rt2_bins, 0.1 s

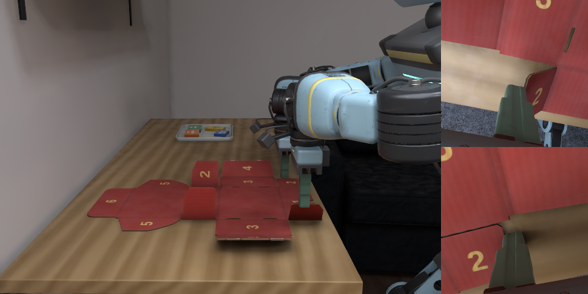R 441 -198 13, 0 -6 -100, 1 -100 6, 0. L 436 159 67, 0 0 -100, 0 -100 0, 0. Base. Camera 571 1059 404, 4 -97 -24, -100 -4 -1

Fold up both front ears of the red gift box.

0 128 128 128 128 128 128 254 128 117 128 119 128 129 255 128 128 128
